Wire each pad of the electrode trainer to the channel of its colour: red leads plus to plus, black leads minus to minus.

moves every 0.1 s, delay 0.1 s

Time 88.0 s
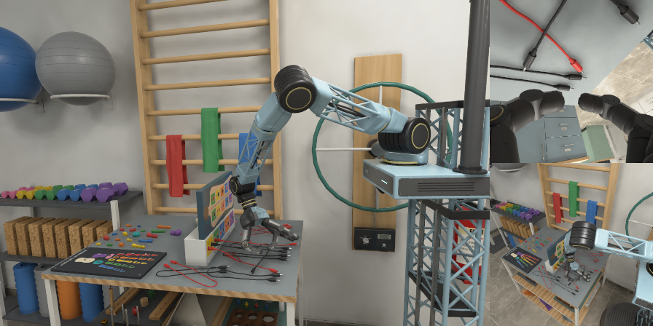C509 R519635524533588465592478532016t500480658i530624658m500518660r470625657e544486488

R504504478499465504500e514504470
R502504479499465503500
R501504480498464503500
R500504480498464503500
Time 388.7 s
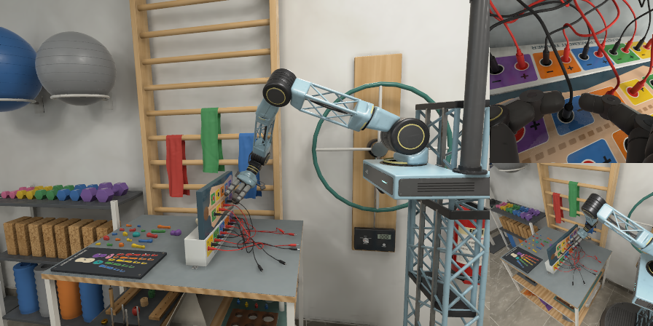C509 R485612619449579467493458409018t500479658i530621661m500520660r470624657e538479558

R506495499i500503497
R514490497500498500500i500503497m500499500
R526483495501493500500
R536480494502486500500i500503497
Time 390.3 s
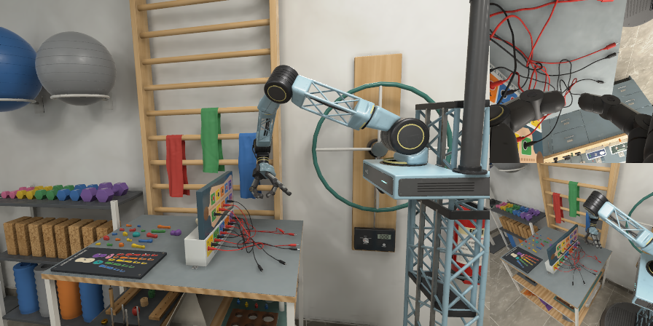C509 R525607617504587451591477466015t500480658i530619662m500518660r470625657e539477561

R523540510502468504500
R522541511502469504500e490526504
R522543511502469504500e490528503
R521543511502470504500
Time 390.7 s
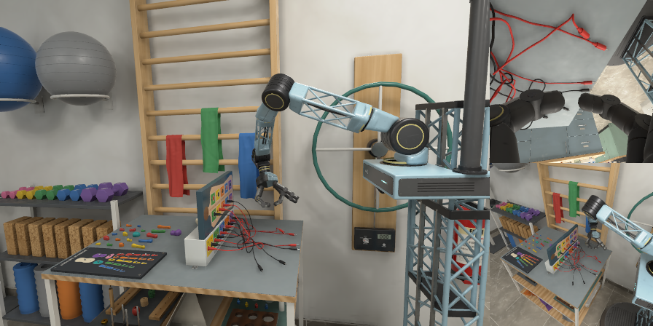C509 R534620621517589457598483503015t500480658i530619662m500518660r470625657e537485563

R520539510501472504500
R518533508501476504500
R513523506501483503500
R508515503501490502500
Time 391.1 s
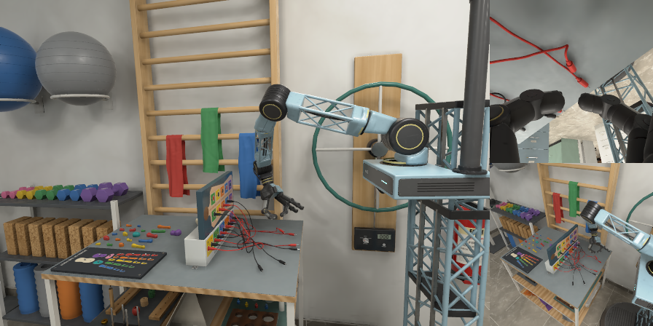C509 R543638625527590467589489544015t500480658i530619662m500518660r470625657e534495566

R504506502500495501500
hold
R500500500
hold
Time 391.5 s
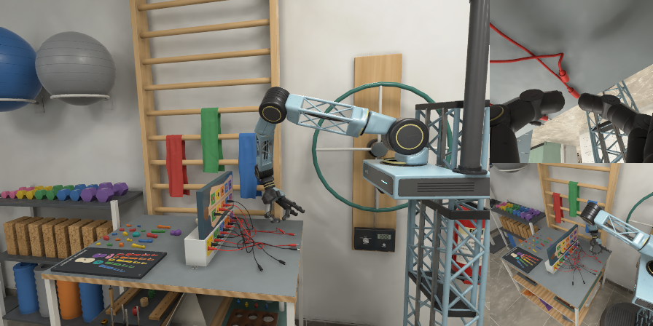C509 R545640626528591469586490550015t500480658i530619662m500518660r470625657e534495566

hold
R499502499502496500500
R499504498503493501500
R498505496504491502500
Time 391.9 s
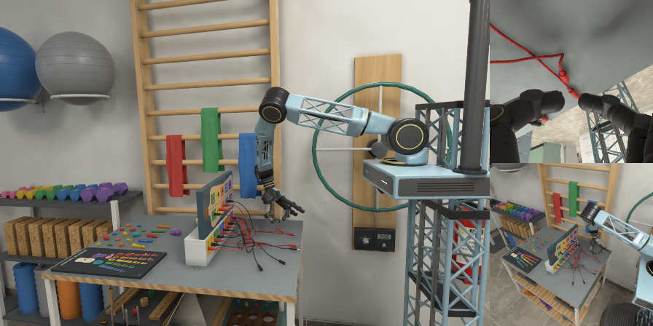C509 R544641626529591471584490553015t500480658i530619662m500518660r470625657e533495564

R498505497503490502500
R497508498503490502500
R498511498503490502500
R498513498504491503500
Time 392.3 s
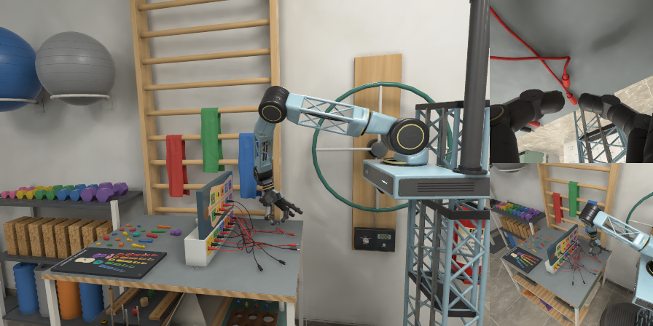C509 R543644625530593479577490563015t500480658i530619662m500518660r470625657e533495560

R499513498503491503500
R499516498502494502500
R500518499
R501517499
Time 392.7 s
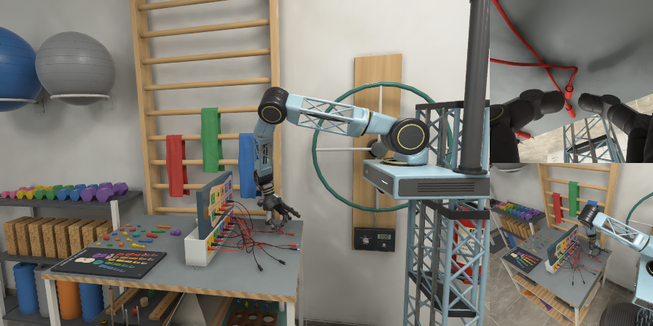C509 R543650624529595485570490570015t500480658i530619662m500518660r470625657e532498559

R501512499
R501506499
R501503500
R501503500t500499501
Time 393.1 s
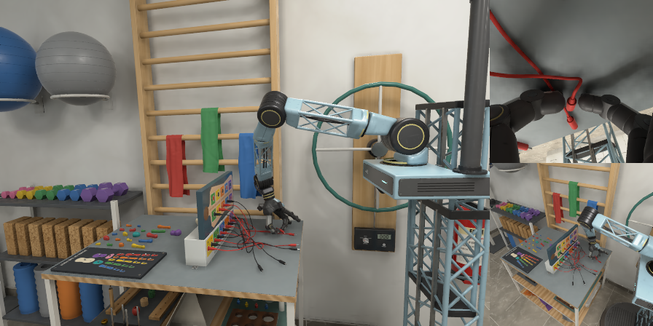C509 R543653624528595485570490570015t500481657i530619662m500518660r470625657e531500560

hold
Rt500498502
R501502500
R501499500
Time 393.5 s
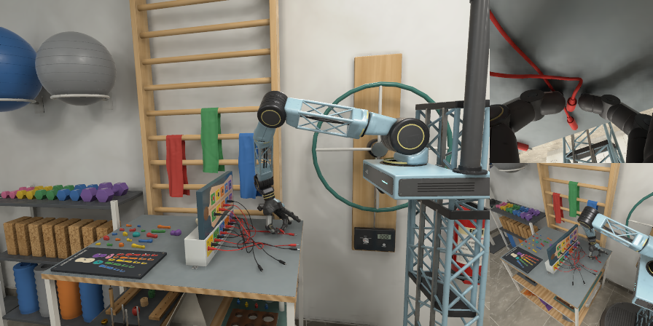C509 R543654624528595485571490570015t500481656i530619662m500518660r470625657e531500560

R501496500t500499502m500499500
R501496500t500503501m500495500
R500497500t500505500
Rm500495500
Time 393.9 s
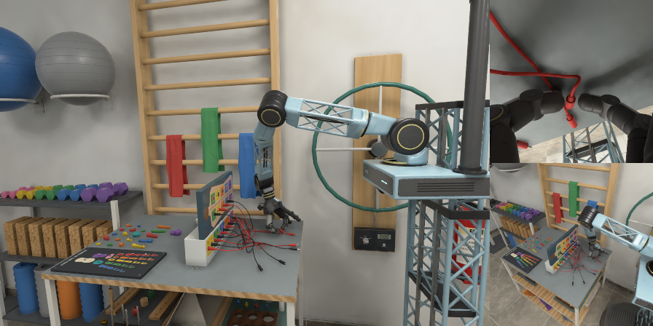C509 R543653624528595485571490570014t500480658i530619662m500517660r470625657e532499560

Rt500504500m500495500
Rt500499499m500499499
Rt500501498i500503497m500496497r500496504
Ri500499500r500493506
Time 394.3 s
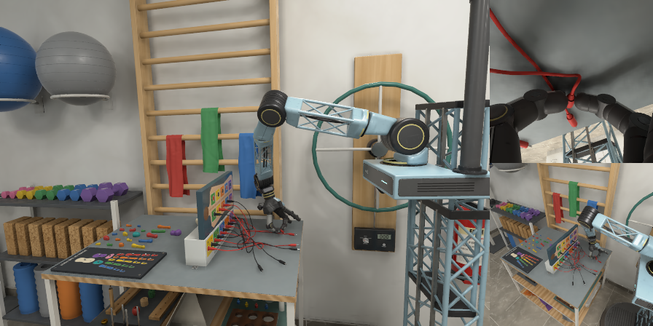C509 R543652624529595485571490570007t500483658i530619662m500514661r470625657e531499559

Rt500503499i500498502m500495498r500493506
R500496500i500498502m500496499r500492506
R500492500i500499501r500492506
R500489500i500498501r500492506
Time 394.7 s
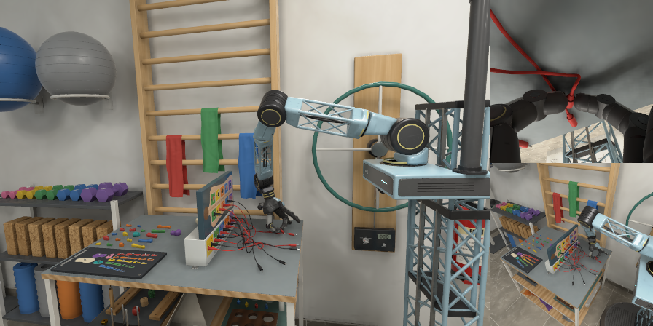C509 R543652624529595485571490570006t500483657i530614666m500513660r470618663e532499559

R500489500t500503499m500495498r500492505
R500492500i500498501r500494504
R501497500500500499500i500495503r500495503
Ri500494504r500495503
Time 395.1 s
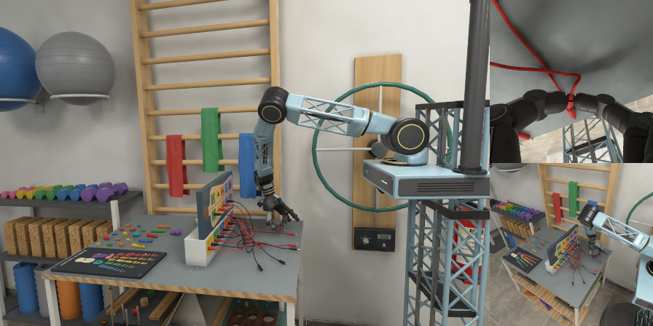C509 R543648624528595485571490570006t500484658i530612667m500513660r470608670e532496558

Ri500493504
hold
R500496500t500507497i500498501m500490495r500499500
R500488500500501500500t500512493i500499500m500481488r500500499
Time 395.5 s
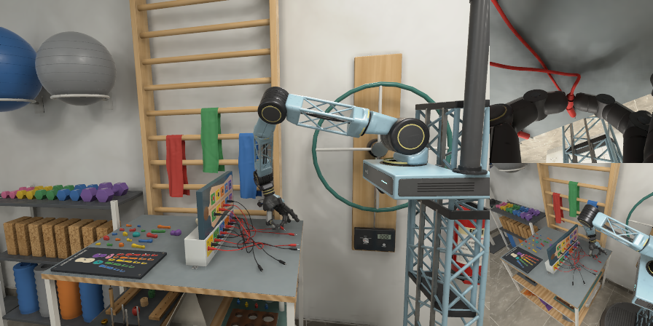C509 R543648624529595485570489570006t500484658i530604672m500513660r470603672e532496558

R498475499500504500500t500517489i500497501m500474482r500498501
R494461498500509499500i500495503r500496502
R489453496500516497500t500517489i500494503m500473482r500494503
R484453493499525495500i500494503r500494503
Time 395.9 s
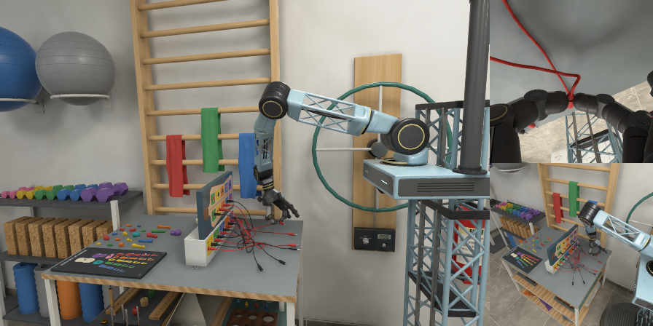C509 R542636624528594483576488564004t500484658i530601673m500512660r470601673e534487554

R481455492498531494500i500495502
R478456493496534494500r500497501
R478458492495535494500e504491504
R477459492495536494500
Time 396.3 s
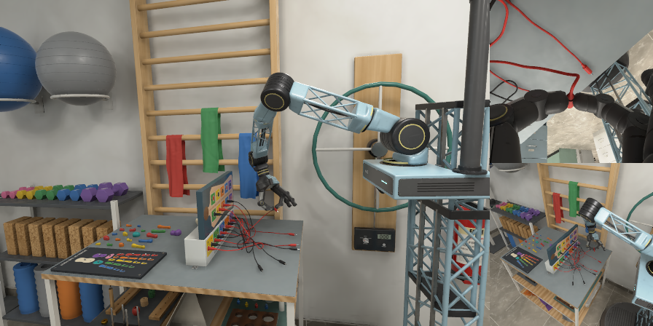C509 R535620621526592472593484533004t500484658i530596675m500512660r470596676e536483553

R477465491495536495500
R477474491494537496500
R477484491493537496500
R476493492492538497500
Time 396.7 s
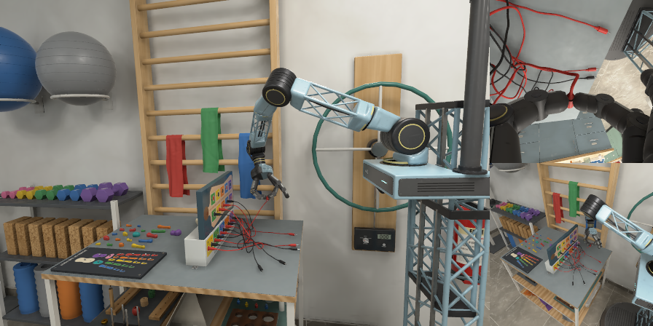C509 R525605616512588454595476479004t500484658i530596676m500512660r470595676e538478556

R476498492492538498500
R477500494492539500500
R477500497493539500500
R478500501493539501500e504494507
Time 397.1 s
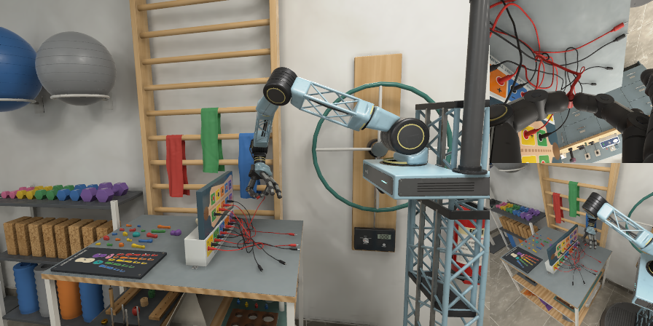C509 R514604613487583445572470437004t500484658i530596676m500512660r470595676e540476561

R479501506493539502500
R481501513493539503500
R483505522494538504500
R486511531494536504500
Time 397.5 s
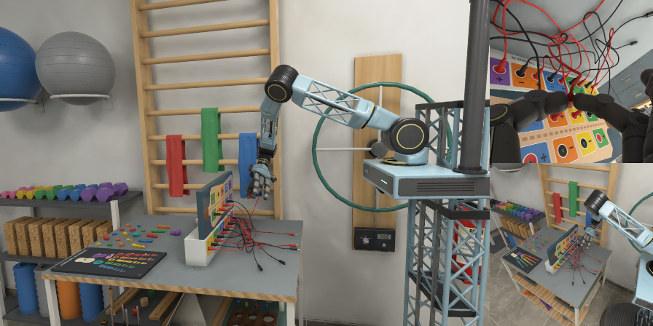C509 R505604617458577453531463412004t500484658i530596676m500512660r470595676e542474564

R487518536496531504500
R486522536497523503500e497518519
R485520529499516502500e495520514
R486515518499509501500
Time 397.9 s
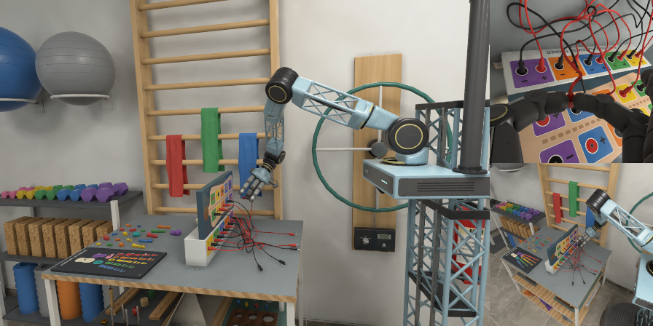C509 R499611631440573468498458409004t500484658i530596676m500512660r470595676e541479571

R490508510500505501500
Ri500498501m500475482r500499501
R499501501t500513492i500496502m500480487r500497502
Rt500510494i500494503m500485491r500494503
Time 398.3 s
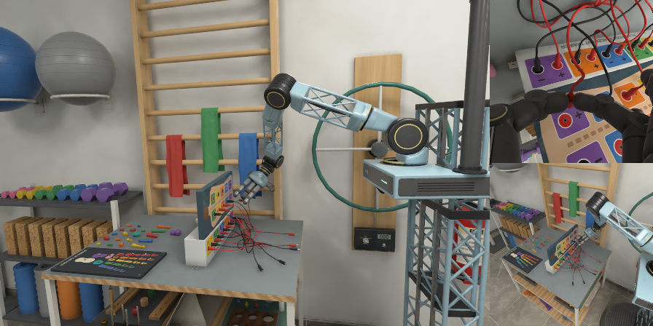C509 R496614634437572471493458410004t500484658i530595676m500512660r470595676e541481573

Rt500508495i500497501m500487492r500497501
R500499501i500499500r500500499
R496494504500503499500i500502499r500503499
R491488507500505497500
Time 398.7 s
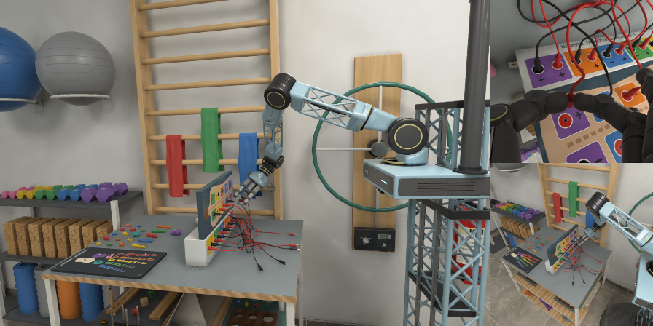C509 R496614635437572472493458410004t500484658i530591678m500512661r470591677e541481572

R489488506500504497500
R489494504
R492500502t500510494i500502499m500485491
R494501501r500501499
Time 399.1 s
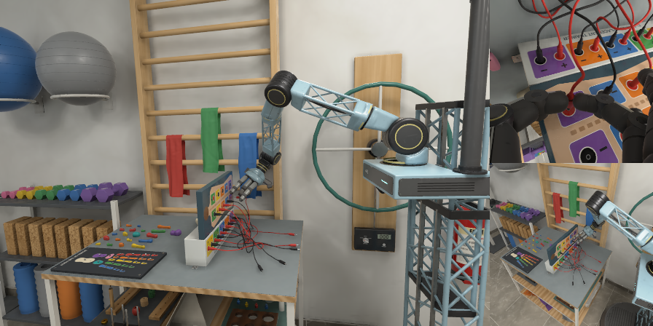C509 R492610637438574474487458410004t500484658i530593677m500512661r470594677e541479571

R497500500
Rm500484490
hold
hold
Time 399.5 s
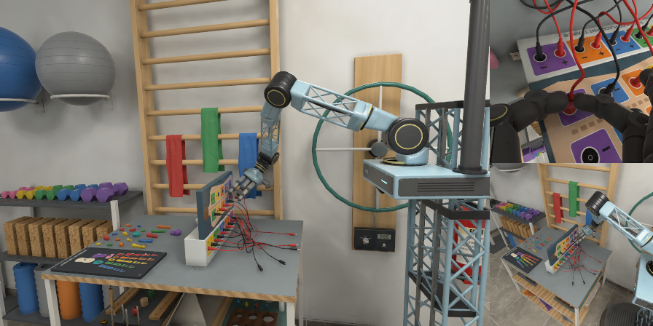C509 R490610637438574474487458410004t500484658i530594676m500512661r470595676e541480571

R498501499
R496501499500501500500
R495501499
R496500500
hold
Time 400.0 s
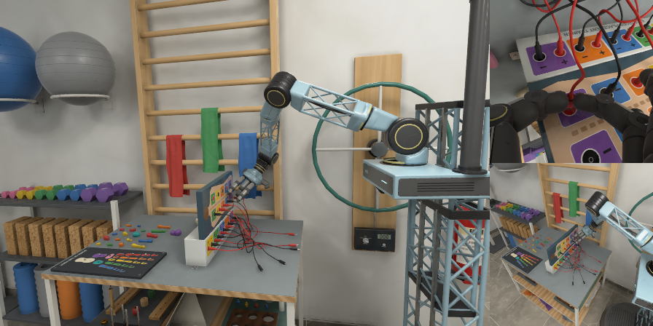C509 R489611637438574475486458410004t500484658i530594676m500512660r470595676e541480570

hold
hold
R499500500500499501500
R498500501
hold
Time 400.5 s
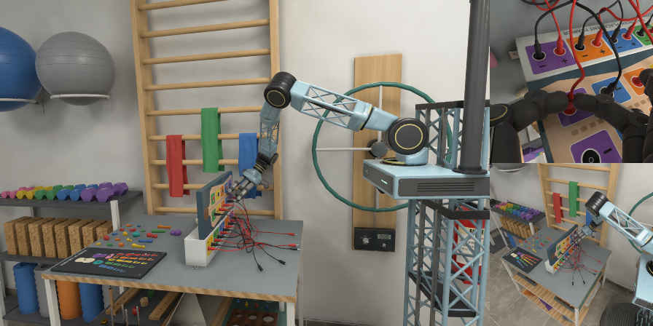C509 R488611637438574474487458410004t500484658i530594676m500512660r470595676e541481571

R499500500
Rt500512492m500482488
Rt500513492m500481487
Rt500514491m500478485
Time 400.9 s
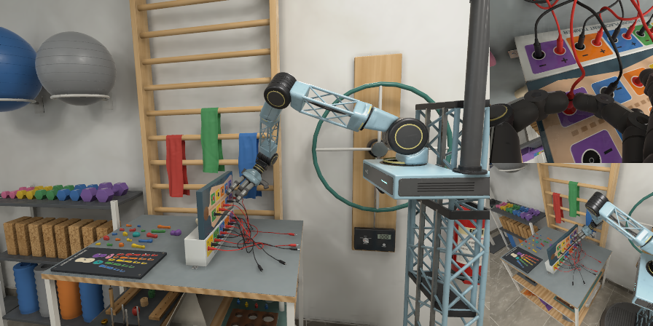C509 R488611637438574474488458410004t500484658i530594676m500512660r470595676e540481571

Rt500517489m500475482
R499500500m500474481
R499500500500499500500
R498500500
R498500500500498501500
R499499499500497501500
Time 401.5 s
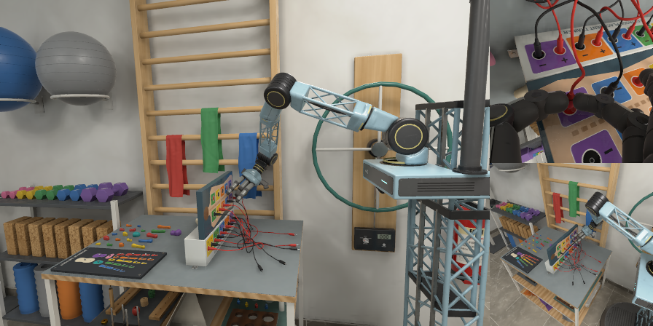C509 R488611637438574474488458410004t500484658i530594676m500512660r470595676e540481571

R499499498500497501500
R498499498500497501500
hold
R496500498
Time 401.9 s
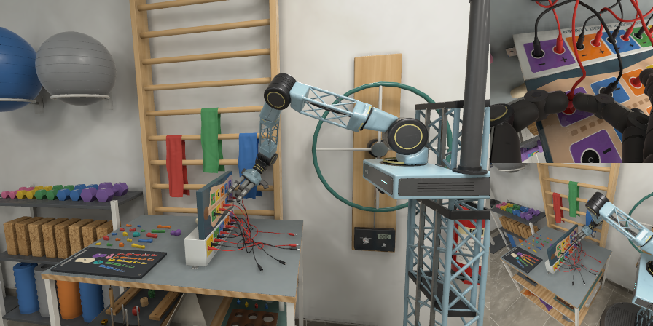C509 R488611637438573471492458410004t500484658i530594676m500512660r470595676e541482573

R495500499
R493499499501499501500
hold
R495500498
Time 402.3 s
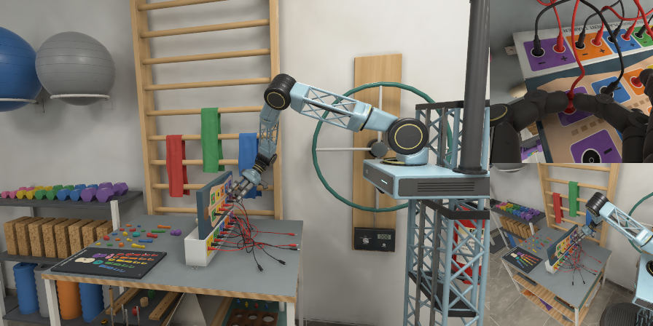C509 R487611637438573472493458409004t500484658i530594676m500512660r470595676e541482573

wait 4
R495499498t500519487m500472480
R494499498t500520486m500471478
hold
R496500498t500516490m500477484
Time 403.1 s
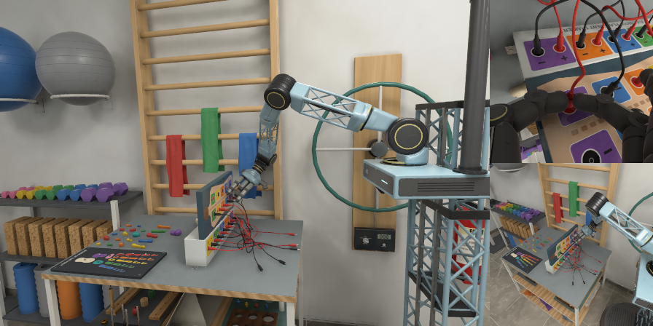C509 R487611637437573472493459409004t500484658i530594676m500512660r470595676e540482573

Rt500506497m500491496
Rt500499500m500499500
Rm500501500
R497500498t500499500
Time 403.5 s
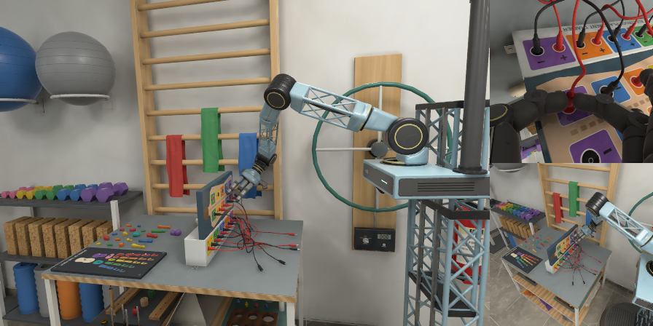C509 R487611637437573472493459409005t500483658i530594676m500512660r470594676e540482573

Rt500499500m500502500
Rt500496500m500504500
Rt500494500i500510495m500507500r500507497
Rt500495500i500517491m500505500r500516492
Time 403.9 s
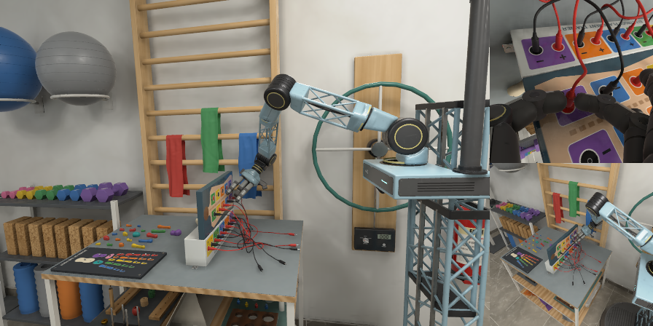C509 R486611637437572471494458409012t500480658i530596676m500516660r470595676e540482573

Rt500499500i500517491r500527483
R501500499500500498500i500516490m500500499r500520487
R508501498499498493500t500502500i500514490m500499500r500517487
R513503496499496488500i500512491r500508493
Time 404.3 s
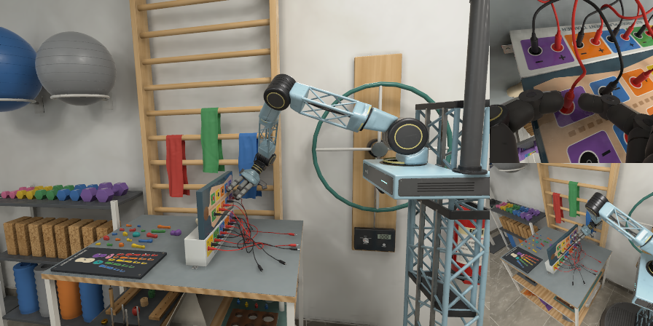C509 R487611636440574470493458409016t500479658i530616664m500518660r470620661e540482572

R510504496499497490500r500505496
R503504498
Ri500501499
Ri500502498
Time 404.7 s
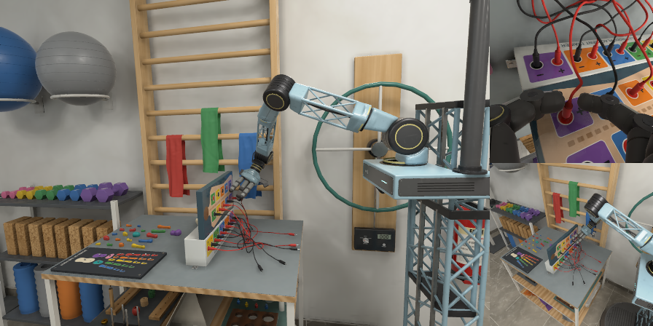C509 R490613636448579468492458410014t500480658i530623659m500517660r470625657e539483571

hold
Rt500504500i500502498m500496500
Rt500505500m500495500
Rm500495500
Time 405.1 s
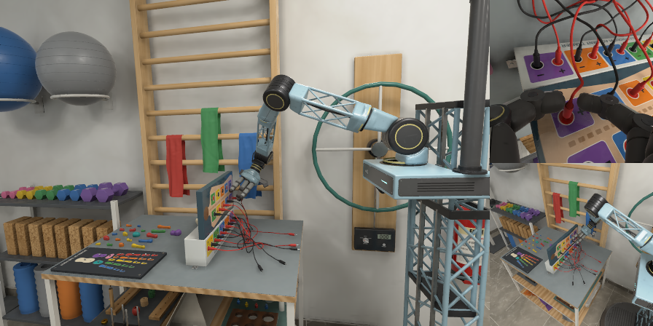C509 R490613636448579468492458410011t500481658i530623659m500516660r470625657e539483571

Rt500505500m500495500
Rm500495500
Rt500504500m500495500
Rt500503497i500502498m500493496r500499501
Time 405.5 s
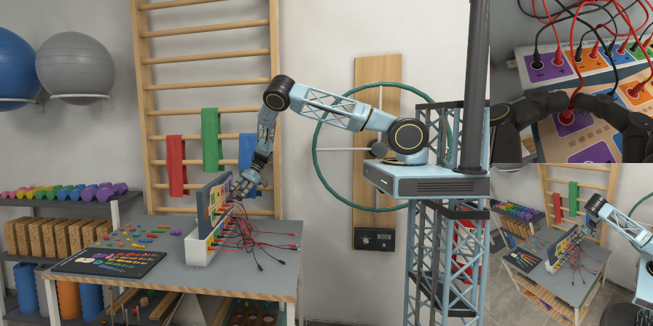C509 R490613636448579468492458410002t500486659i530622659m500511661r470625657e539483571

Rt500512492i500499501m500481487r500495505
Rt500519487i500495504m500471478r500493506
Rt500520487i500492506m500469477r500492506
R498500500i500491507m500470478r500490508
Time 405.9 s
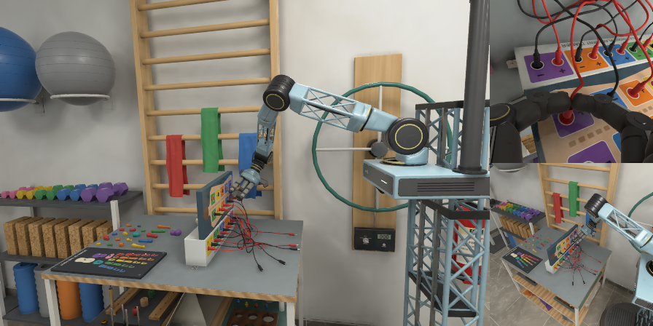C509 R490613636448579468492458410000t500487657i530617663m500509659r470617664e539483571

R495499500i500492506r500493505
R492498501i500492505
R490498501500499500500i500493504r500498501
R488499501t500518488i500495503r500497502
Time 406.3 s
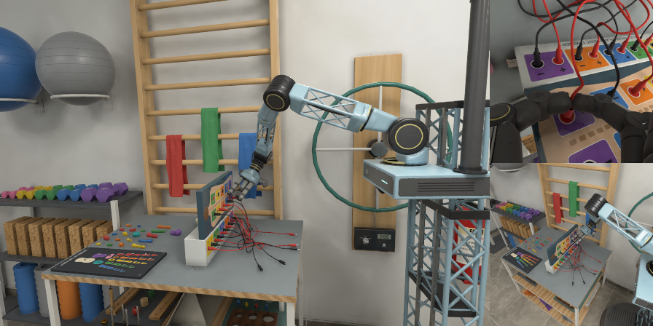C509 R489612636448579468492458410000t500488657i530607670m500509659r470609669e539483571

R487499501i500493504r500495503
R487499500i500493504r500495503
R490499501
R492499500i500496502r500497501
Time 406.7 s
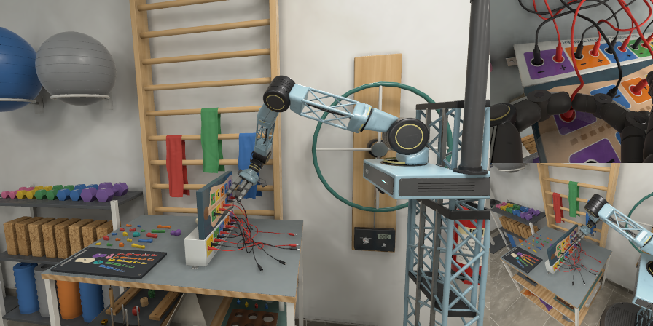C509 R488612636448579468492458410000t500488657i530600674m500510659r470604672e539484571

R496499500
R499499499i500497501r500497502
R503499498r500495502
R504499498
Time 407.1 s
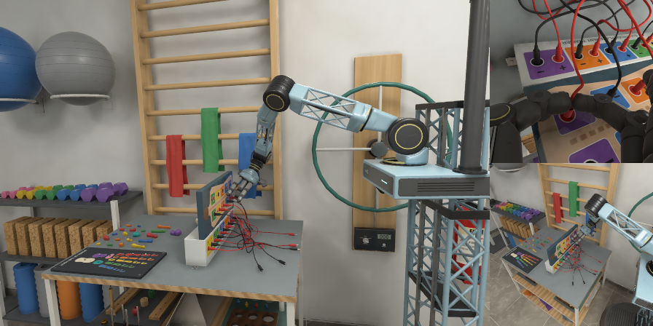C509 R488612636448579468492458410000t500488657i530597676m500509659r470601674e539483571

Ri500498501r500498501e498502496
Rr500497501
R502500499
hold
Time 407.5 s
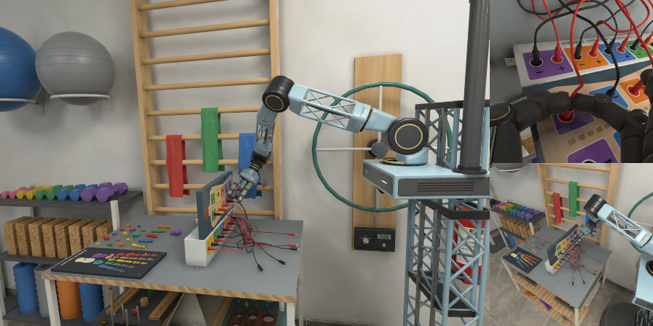C509 R488612636448579468493458410000t500488657i530595676m500509660r470596676e539484570

hold
Rt500513491i500507496m500478485r500507496
Rt500501497i500517491m500495495r500517491
Rt500493501i500528482m500508500r500523487
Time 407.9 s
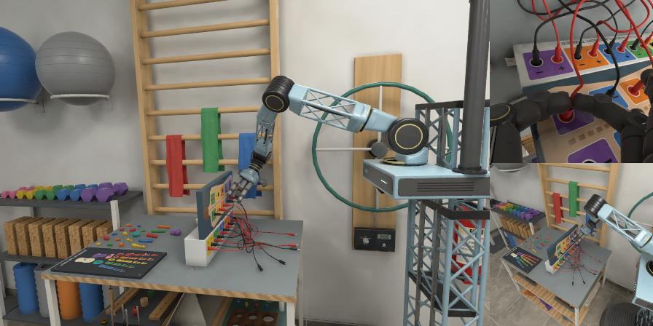C509 R488612636448579467493458410000t500487657i530601673m500509660r470601673e539484570

Rt500492501m500510501r500520487
Rt500492501i500514489m500511501r500515489
Rt500495500m500506501
Rt500498500m500501500
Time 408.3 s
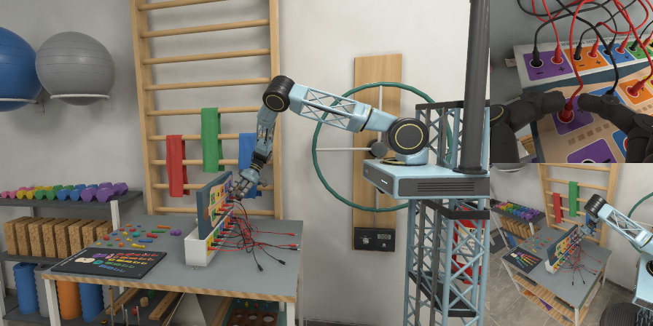C509 R489612636448579467493458410018t500479658i530624658m500520660r470623659e539484570

R501499499i500501499r500502498
R507495498m500499500
R514489494500498500500
R525483486501494500500
